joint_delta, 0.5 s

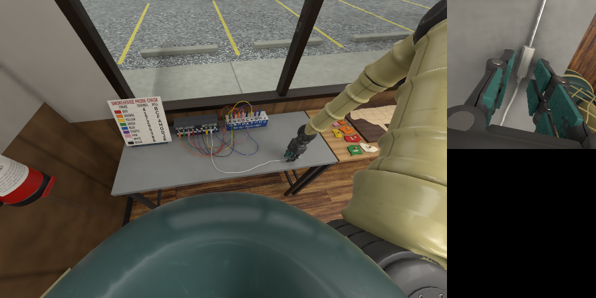R joints 121 35 -5 112 -71 -13 125, 568 -472 30, 0 0 -100, -100 -5 0, 28. Torso joints 809. Base. Head -6 55. Camera 123 -9 826, 57 -6 -82, -10 -99 0

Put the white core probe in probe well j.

R479491500489500516506499 B500500500 E499500
